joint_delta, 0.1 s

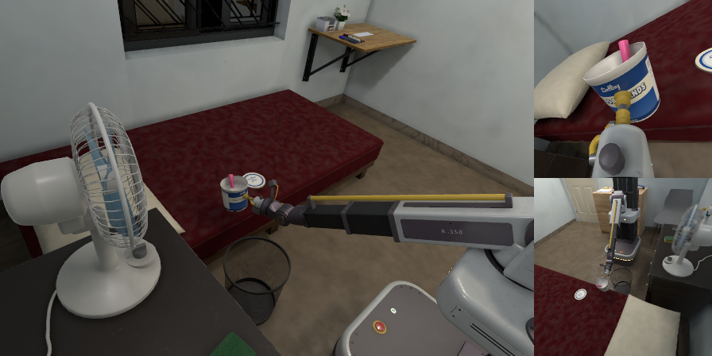R joints -11 57 126 131 0 24 -166, 842 160 134, 97 20 -16, 16 -96 -24, 0. Torso joints 379. Camera 168 816 975, 52 -59 -62, -67 -73 14

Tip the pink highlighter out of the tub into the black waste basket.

R495504491491499467501500
